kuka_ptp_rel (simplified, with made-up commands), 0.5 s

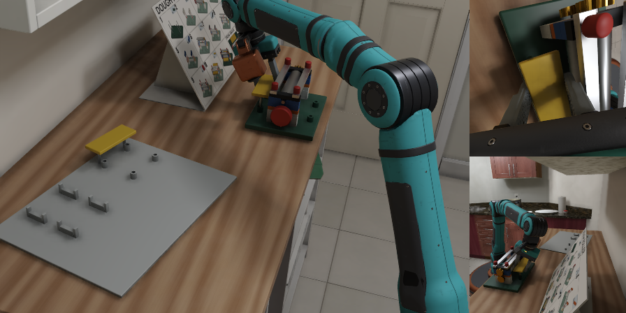R joints 29 23 73 -15 101 -133, 699 -420 74, -37 -9 -93, -90 -21 38, 45. Camera 91 934 807, 38 -74 -55, -87 -49 6

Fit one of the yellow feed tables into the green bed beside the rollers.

PTP_REL {A1 -0.03, A2 -0.07, A3 0.96, A4 0.05, A5 -0.85, A6 0.26}
GRIP(34.8)
